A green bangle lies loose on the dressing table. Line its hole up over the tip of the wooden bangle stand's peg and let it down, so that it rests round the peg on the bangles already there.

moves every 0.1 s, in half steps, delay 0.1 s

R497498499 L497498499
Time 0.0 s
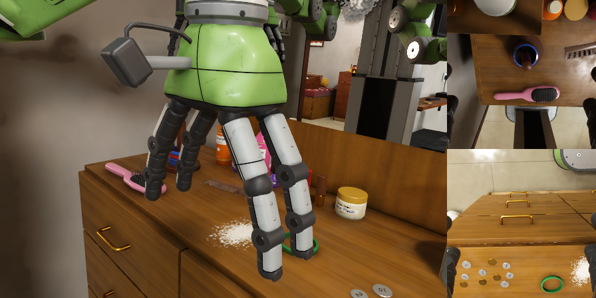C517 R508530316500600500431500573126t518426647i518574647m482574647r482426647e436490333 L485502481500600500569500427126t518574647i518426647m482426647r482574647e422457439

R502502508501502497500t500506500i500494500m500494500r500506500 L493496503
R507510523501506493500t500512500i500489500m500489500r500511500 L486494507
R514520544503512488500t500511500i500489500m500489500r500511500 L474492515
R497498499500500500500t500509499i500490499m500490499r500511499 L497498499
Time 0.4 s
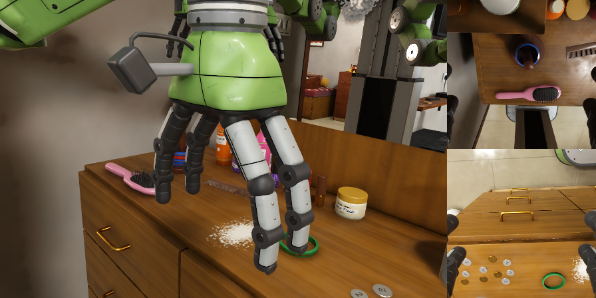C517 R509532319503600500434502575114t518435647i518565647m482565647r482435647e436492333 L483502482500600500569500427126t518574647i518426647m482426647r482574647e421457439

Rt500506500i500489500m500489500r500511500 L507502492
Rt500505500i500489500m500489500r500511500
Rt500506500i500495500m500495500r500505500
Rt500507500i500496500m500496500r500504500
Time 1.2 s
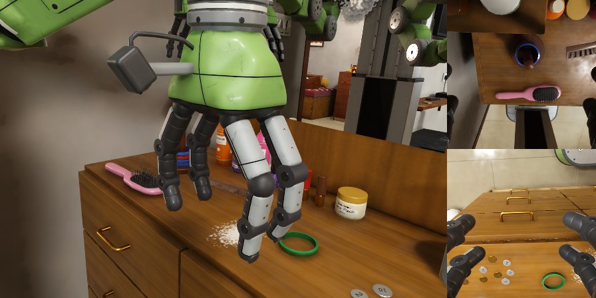C517 R509531318502600500433501574075t518451647i518542647m482542647r482458647e436492333 L483502482500600500569500427126t518574647i518426647m482426647r482574647e421457439

R501500502t500500499i500508500m500508500r500492500 L496498500
R515504508500504500500 L489496505
R534510520500510500500 L481494511
R552520535501518497500e525508497 L472490515e488508508
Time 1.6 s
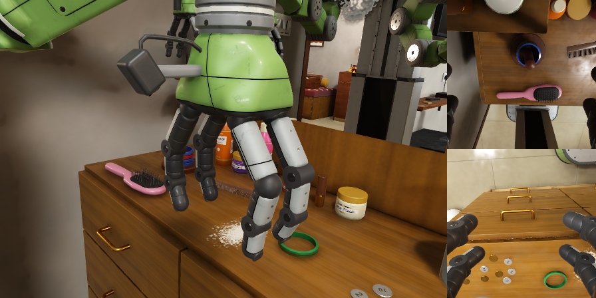C517 R511532319502600500434501575080t518451646i518547647m482547647r482452647e437492332 L482501482500600500569500427126t518574647i518426647m482426647r482574647e421457440

R563528550502524495500 L464488522
R561536568503528492500 L454484529
R555540583505530487500 L447482532
R537544597508530481500 L444480535
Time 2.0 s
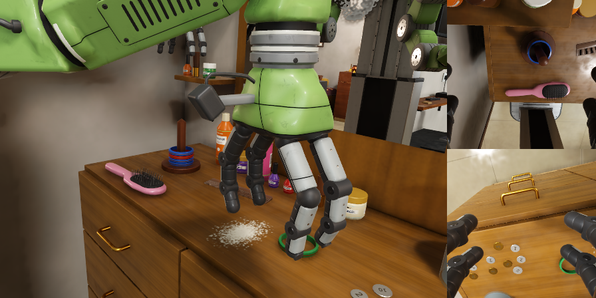C517 R524539331505600500448502586081t518451646i518548647m482548647r482451647e446496332 L475499487500600500569500427126t518574647i518426647m482426647r482574647e417457441

R521544605511528473500 L442480536
R507544607513522467500 L443480534
R497542605516518464500 L444482531
R494540600515514462500e460524495 L453484527e483498515
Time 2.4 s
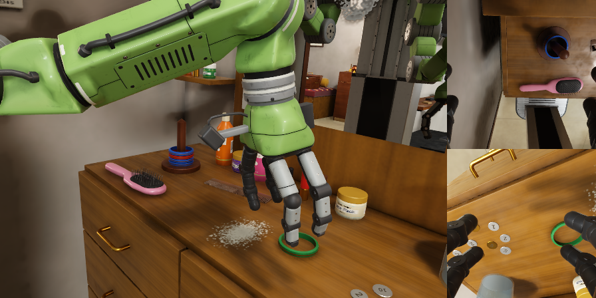C517 R529548353523597504465504594081t518451646i518548647m482548647r482451647e443507333 L464495495500600500569500427126t518574647i518426647m482426647r482574647e411455443

R497540592515512462500 L464486522
R500536580516510464500 L474492515
R505530566514508469500 L483492510
R506520550512506479500 L489492505
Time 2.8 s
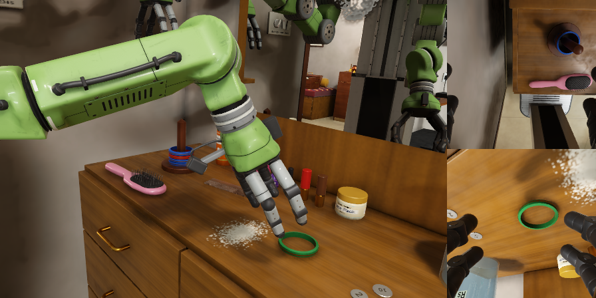C517 R530556371547588510474503597081t518451646i518548647m482548647r482451647e433512331 L457493499500600500569500427126t518574647i518426647m482426647r482574647e407454445

R505514533508504485500
R501506515
R497502504503498496500 L497494499
hold
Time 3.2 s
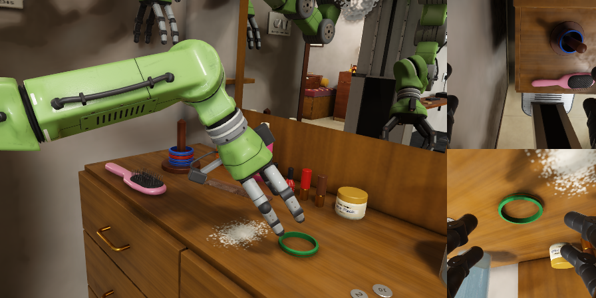C517 R531559377554583512477501597081t518451646i518548647m482548647r482451647e432514329 L456493499499600500568501427126t518574647i518426647m482426647r482574647e407453445

hold
hold
hold
Re500516500
R496498497
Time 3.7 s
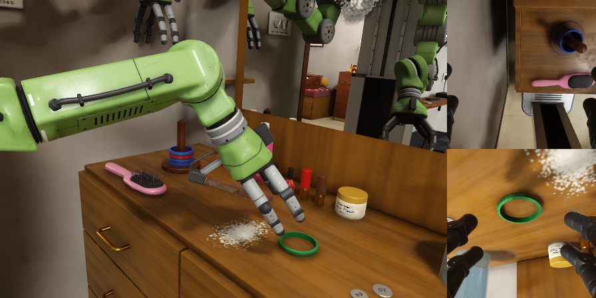C517 R531559377554583513476500597081t518451646i518548647m482548647r482451647e431514329 L456493499499600500568501427126t518574647i518426647m482426647r482574647e407453445

hold
hold
R502500499
R512506501
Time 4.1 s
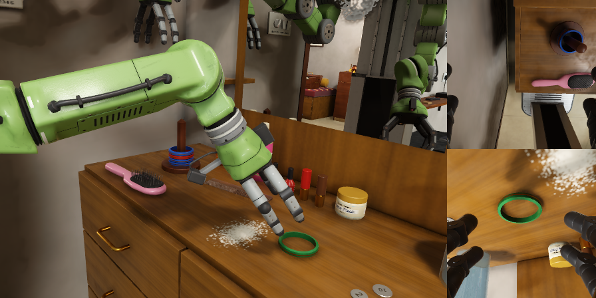C517 R531559377554583513476500597081t518451646i518548647m482548647r482451647e431515329 L456493499499600500568501427126t518574647i518426647m482426647r482574647e407453445

R523518502
R538530506
R550540507
R552540506
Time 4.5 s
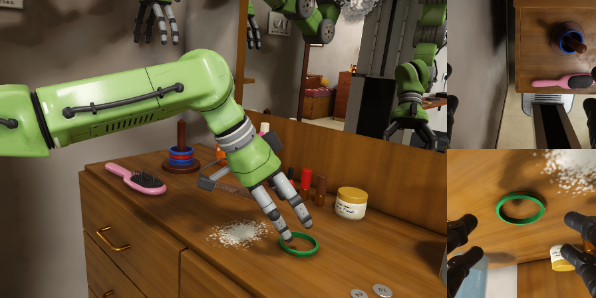C517 R536563378554583513476500597081t518451646i518548647m482548647r482451647e435515331 L456493500499600500568501427126t518574647i518426647m482426647r482574647e407454445

R543538506
R527532505
R514524502
R504512498
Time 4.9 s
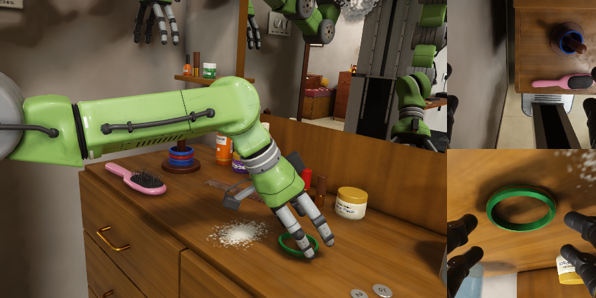C517 R545571380554583513476500597081t518451646i518548647m482548647r482451647e443516335 L456493500499600500568501427126t518574647i518426647m482426647r482574647e407454445

hold
hold
hold
Rt500507500i500494500m500495500r500506500
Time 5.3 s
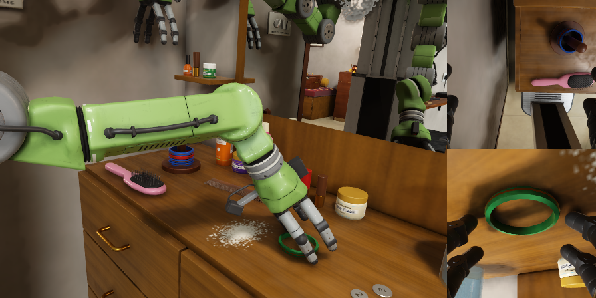C517 R546572380554583513476500597082t518451646i518549646m482548647r482451647e444517336 L456493499498600500568501427126t518574647i518426647m482426647r482574647e407453445

Rt500513500i500489500m500489500r500511500
Ri500488500m500488500r500512500
Rt500504500i500489500m500495500r500505500
Rt500503500i500495500m500496500r500504500
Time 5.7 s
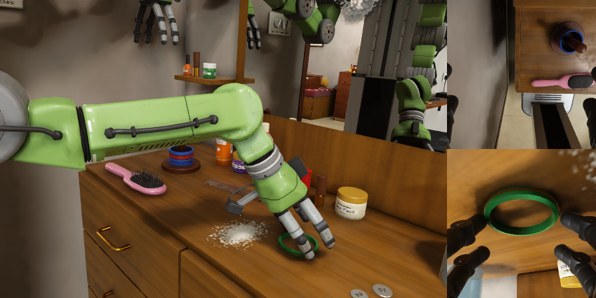C517 R546572380554583513476500597065t518462646i518543646m482540647r482460647e444517336 L456493499499600500568501427126t518574647i518426647m482426647r482574647e407453445

Rt500504499i500494499m500494499r500506499
Rt500514497i500481497m500480496r500520496
Rt500522495i500468493m500470492r500530492
R497490499t500519496i500471494m500478494r500522494
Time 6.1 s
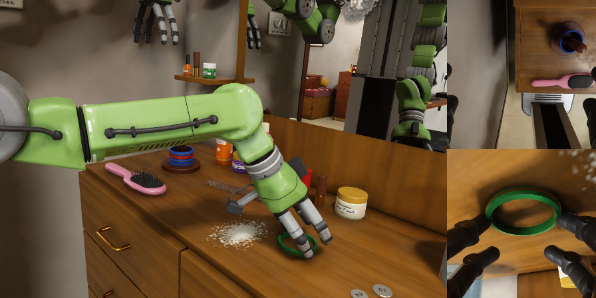C517 R546572380554583513476500597060t518465646i518541646m482526645r482474645e444517336 L456493499499600500568501427126t518574647i518426647m482426647r482574647e407453445

R497472499t500517497i500474496m500492498r500508498
R494446505t500513498i500480497m500507503r500493503
R483430510t500510499i500485499m500512505r500488505
R480428514t500508499i500488499m500513504r500487504
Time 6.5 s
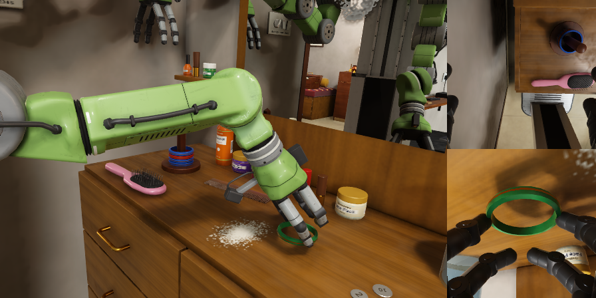C517 R545565380554583513476500597059t518465646i518540646m482515642r482485642e443516336 L456493499499600500568501427126t518574647i518426647m482426647r482574647e407453445

R482442513t500507499i500490499m500510502r500490502
R488464508t500506499i500491499m500507501r500493501
R495484503t500505500i500492500m500506501r500494501
Rt500504500i500493500e501508502
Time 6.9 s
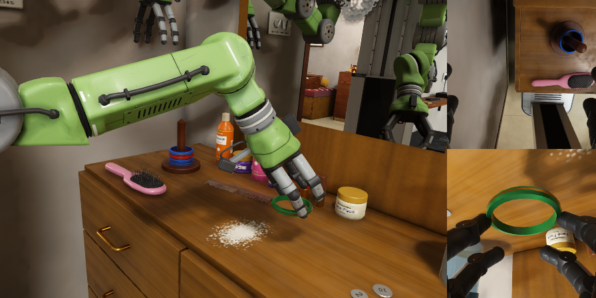C517 R542555383554583513476500597060t518465647i518541646m482527645r482473645e442515335 L456493499499600500568501427126t518574647i518426647m482426647r482574647e407453445

Rm500503501r500496501
Rm500502500
Rt500504499i500494499m500502500
R491492504i500494500m500502500
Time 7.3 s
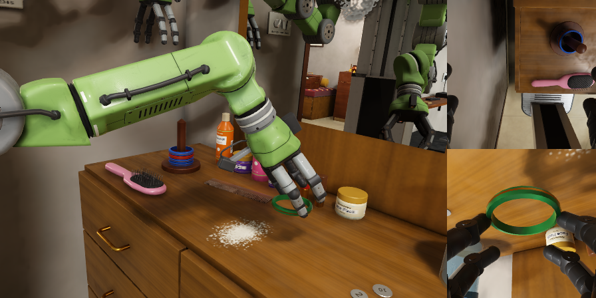C517 R542555383554583513476500597061t518464647i518541647m482530646r482469646e442515336 L456493499499600500568501427126t518574647i518426647m482426647r482574647e407453445

R478482515500494500500r500499500
R460468528500488500500
R442454541500482500500t500503500i500494500
R429448551499478503500r500499500
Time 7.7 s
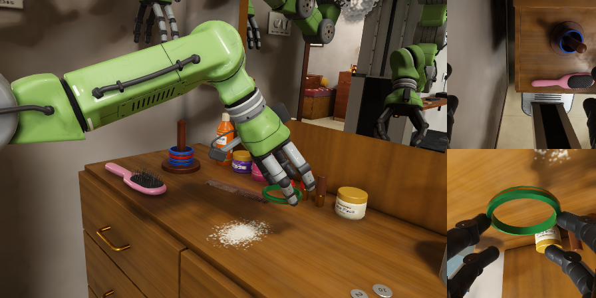C517 R537551387554583516471500596061t518464647i518541647m482532646r482468646e441515335 L456493499499600500568501427126t518574647i518426647m482426647r482574647e407453445

R421448557499474503500
R417452559499472503500
R416456562501472502500
R415462563501472502500
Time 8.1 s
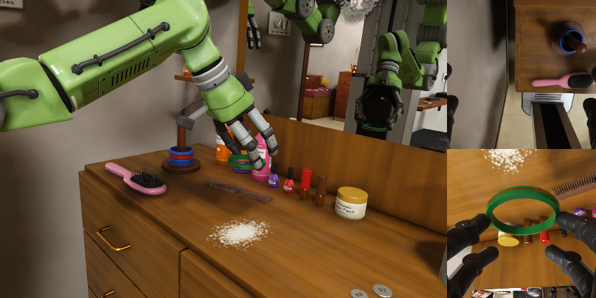C517 R520540399549584524454501589061t518463647i518541647m482532646r482468646e437513333 L456493499498600500568501427126t518574647i518426647m482426647r482574647e407453445

R412470566499472503500i500495499
R410476567499470503500m500501500
R410482567501470502500
R407488566501470502500
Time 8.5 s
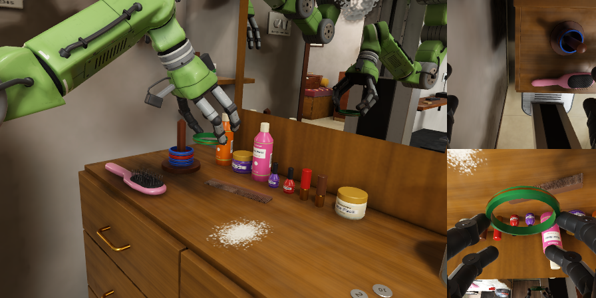C517 R502534413543584533437501578061t518463647i518541647m482532646r482468646e437512332 L456493500499600500568501427126t518574647i518426647m482426647r482574647e407453445

R407494566501470502500
R408498568501468502500
R408500568503468501500
R410498567503470501500
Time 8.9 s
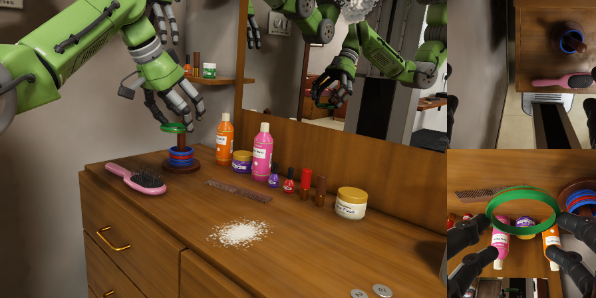C517 R483534427535584541422501563061t518463647i518541647m482532646r482468646e438512334 L456493500499600500568501427126t518574647i518426647m482426647r482574647e407453445

R413498563504472500500
R427498552504476500500
R445500537502482499500
R466500523502488499500
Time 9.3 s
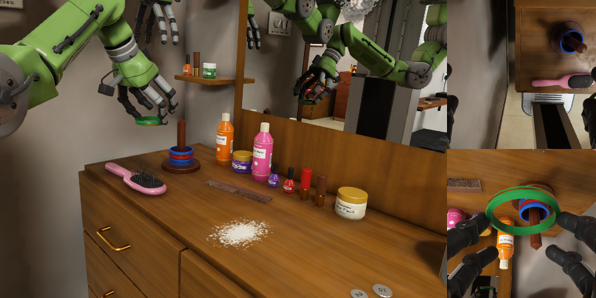C517 R467533440527583548412501548061t518463647i518541647m482532646r482468646e438512339 L456493500499600500568501427126t518574647i518426647m482426647r482574647e407453445

R485498510
hold
R498498496501498502500
hold
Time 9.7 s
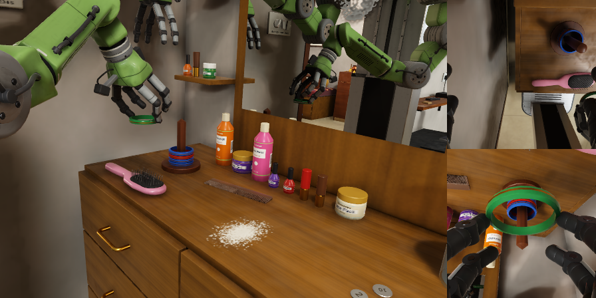C517 R464533442526583550411501545061t518463647i518541647m482532646r482468646e438512340 L456493500498600500568501427126t518574647i518426647m482426647r482574647e407453445

hold
R510498515
R519498535
R529498557
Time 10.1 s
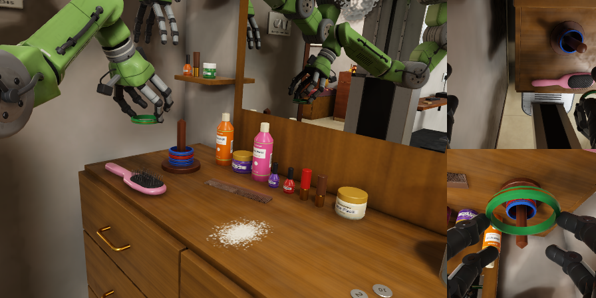C517 R466533444525583550410500544061t518463647i518541647m482532646r482468646e438512341 L456493500498600500568501427126t518574647i518426647m482426647r482574647e407453445

R535498570
R540498576
R540498576
R540498576
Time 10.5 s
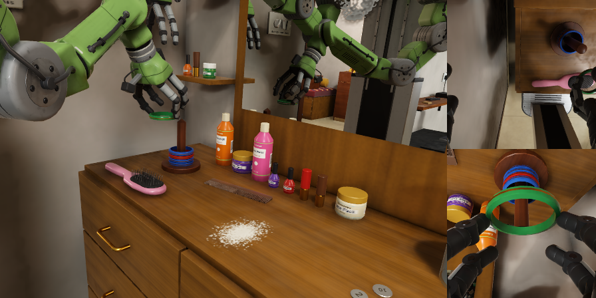C517 R473534459525583549410500544061t518463647i518541647m482532646r482468646e442510355 L456493500499600500568501427126t518574647i518426647m482426647r482574647e407453445

R539504572
R530526554
R521552534
R509568514
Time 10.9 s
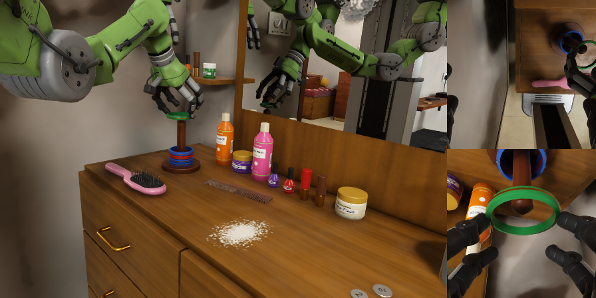C517 R480538473525583549410500544061t518463647i518541647m482532646r482468646e446506369 L456493500499600500568501427126t518574647i518426647m482426647r482574647e407454445

R501570502
R498570496
R498564496
R498548496
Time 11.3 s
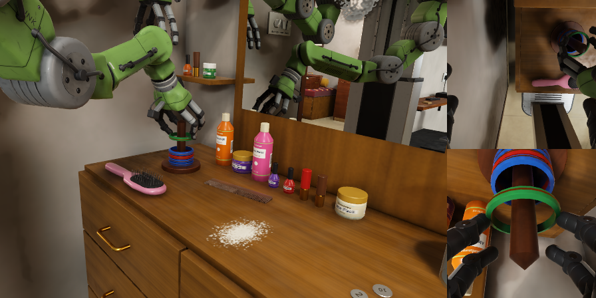C517 R481553474525583550410500544061t518463647i518541647m482532646r482468646e446508369 L456493500499600500568501427126t518574647i518426647m482426647r482574647e407453445

R498530496
R498514496
hold
hold
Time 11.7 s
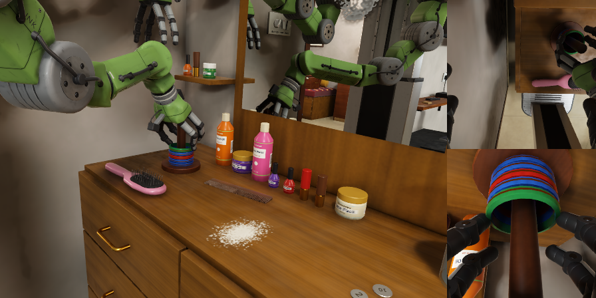C517 R481559474525583550410500544061t518463647i518541647m482532646r482468646e446509368 L456493500499600500568501427126t518574647i518426647m482426647r482574647e407453445

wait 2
Rt500502500i500498500
Rt500499500i500499500
Ri500501500m500501500r500499500
Rt500498500i500502500m500502500r500498500
Rt500498500i500503500m500503500r500497500
Rt500497500i500503500m500504500r500496500
Rt500492500i500508500m500511500r500488500
Rt500491499i500509500m500513500r500487500
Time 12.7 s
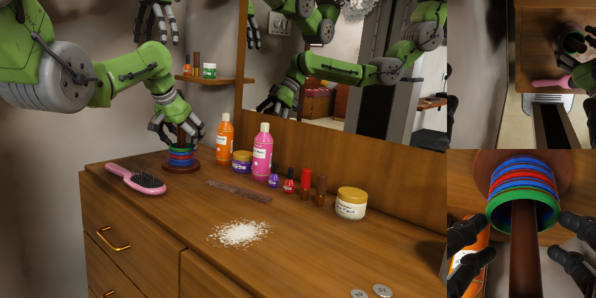C517 R481559474525583550410500544067t518460647i518544647m482535646r482465646e446509368 L456493500499600500568501427126t518574647i518426647m482426647r482574647e407453445

Ri500505500
Ri500501500
Ri500497500
hold
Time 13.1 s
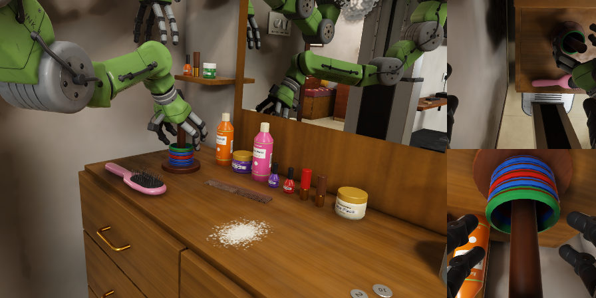C517 R481559474525583550410500544082t518452646i518550647m482547646r482453646e446509368 L456493500499600500568501427126t518574647i518426647m482426647r482574647e407453445

R496492491t500497500i500501500m500504500r500496500
R488480479
R479462461r500497500
R472448445
R469438435
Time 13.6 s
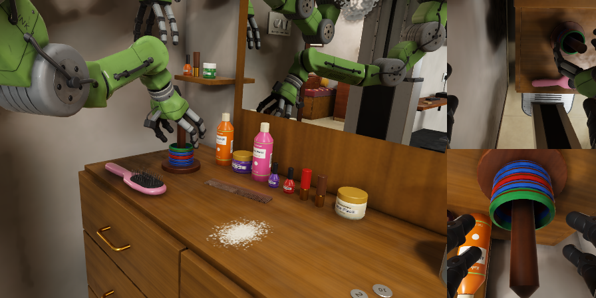C517 R479555470525583550410500544085t518449646i518550647m482551646r482449647e445510364 L456493500499600500568501427126t518574647i518426647m482426647r482574647e407453445

R466434432
R465434430
R467436434
R473444442
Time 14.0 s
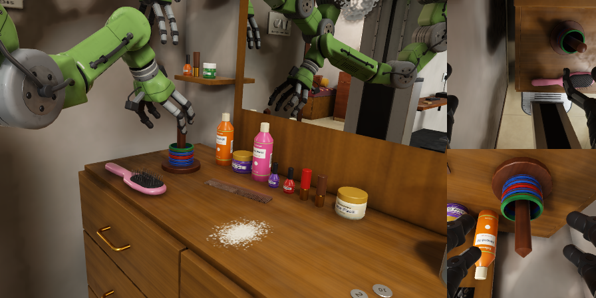C517 R472542457525583551410500544086t518449646i518551647m482551646r482449647e441512352 L456493500498600499569500427126t518574647i518426647m482426647r482574647e407453445

R478458457
R485476474
R494490487
hold
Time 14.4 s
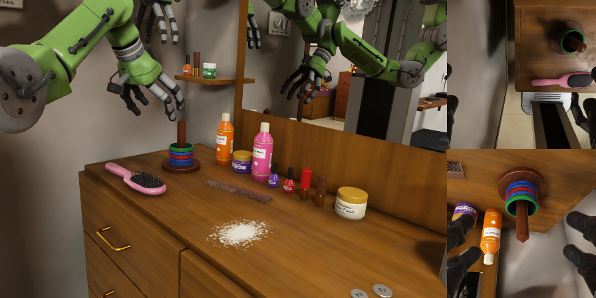C517 R468533448525583550410500544086t518449646i518551647m482551646r482449647e439511346 L456493500498600499569500427126t518574647i518426647m482426647r482574647e407453446

hold
hold
hold
hold
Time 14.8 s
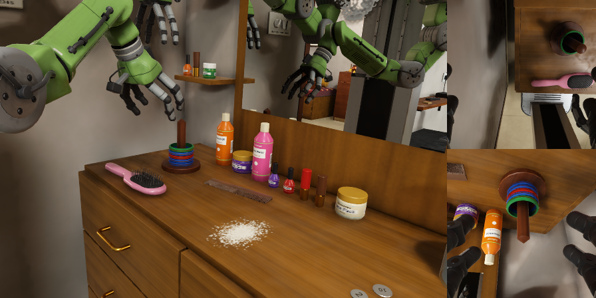C517 R468533447525583550410500544086t518449646i518551647m482551646r482449647e439511346 L456493500499600499569500427126t518574647i518426647m482426647r482574647e407453445

R499498498
hold
hold
hold
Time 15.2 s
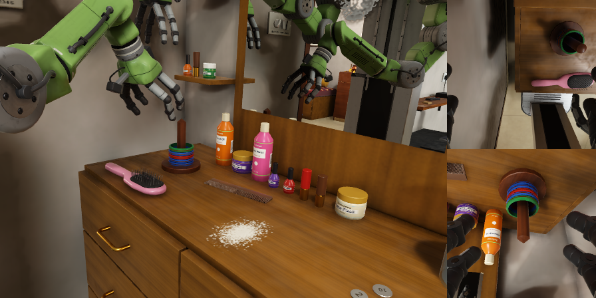C517 R468533447525583550410500544086t518449646i518551647m482551646r482449647e439511346 L456493500499600499569500427126t518574647i518426647m482426647r482574647e407453445

hold
hold
hold
hold
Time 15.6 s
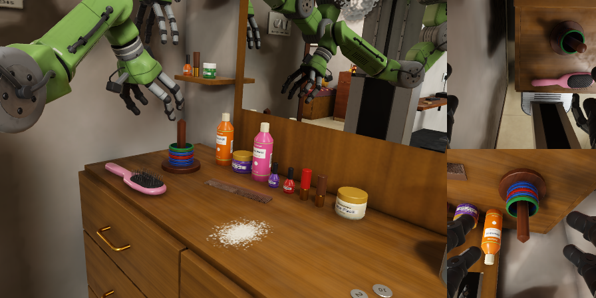C517 R468533447525583550410500544086t518449646i518551647m482551646r482449647e439511346 L456493500499600499569500427126t518574647i518426647m482426647r482574647e407453445

hold
hold
hold
hold
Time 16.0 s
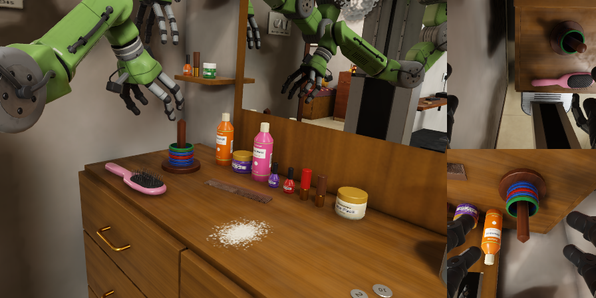C517 R468533447525583550410500544086t518449646i518551647m482551646r482449647e439511346 L456493500499600499569500427126t518574647i518426647m482426647r482574647e407453445

done
